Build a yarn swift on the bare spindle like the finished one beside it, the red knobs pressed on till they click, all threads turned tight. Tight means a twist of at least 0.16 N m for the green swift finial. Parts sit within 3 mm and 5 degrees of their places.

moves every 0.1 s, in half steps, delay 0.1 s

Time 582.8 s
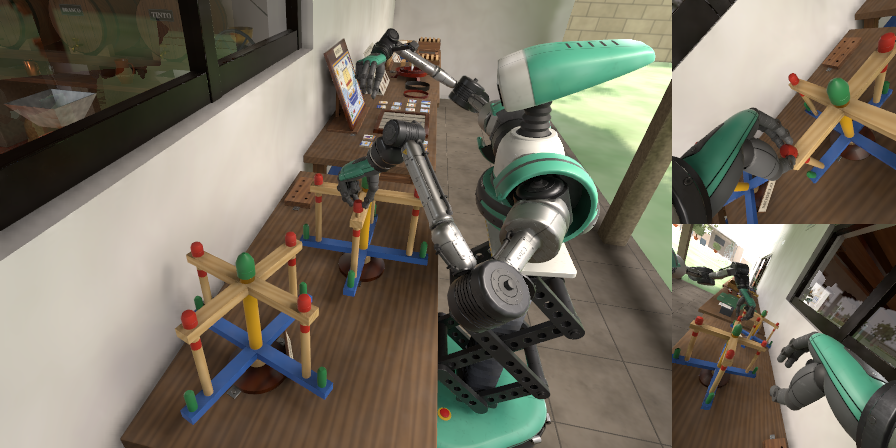C533 R533585566487588454453453425038t515520624i524574625m506573625r490540566l478539560e620594604 L520618451505600504583498444016t515469624i524440625m506437625r490457556l478459551e566609366

L499512498
L500512500
L500512500
L500508500
L502504499
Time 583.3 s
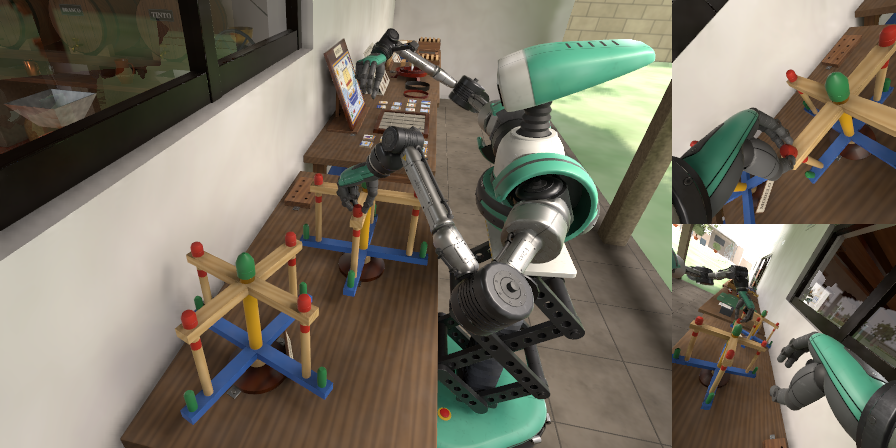C533 R533585566487588454453453425038t515520624i524574625m506573625r490540566l478539560e620594604 L520621451505600504583498445016t515469624i524440625m506437625r490457556l478459551e568609365

hold
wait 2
Rt503501501i500503500m500501500
Rt526514499i500516500m500511502r500500502l501500501
Rt547535487i502546491m500535503r499505528l500499511
Rt549554470i502555481m499564489r495542553l493519539
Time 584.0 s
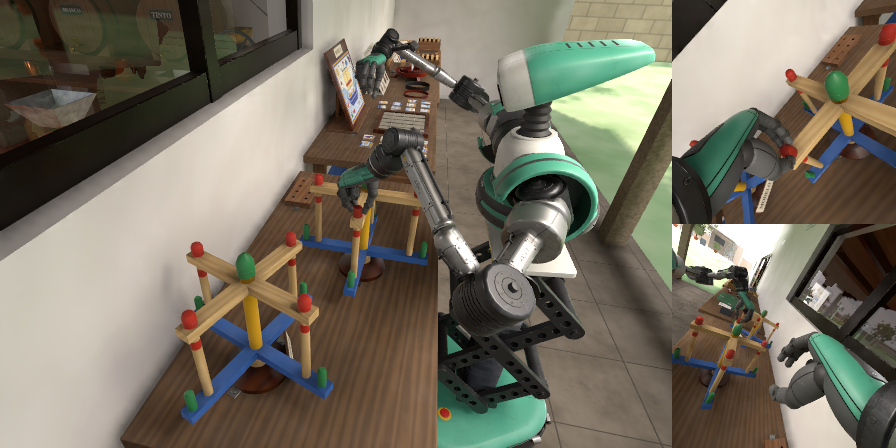C533 R533585566487588454453453425042t540532624i525592625m506586628r490539573l479538562e620594604 L520621451505600504583498445016t515469624i524440625m506437625r490457556l478459551e568609365

Rt525563457i502548475m498564478r493595535l484559540
Rt495555459i501528479m498544475r493599503l478581514
Rt485533475i500512489r497566479l485566489
Rt491511493i499500501m500501499r500514491l494527486
Rt497495506i494481517m499479515r501494505l500505496
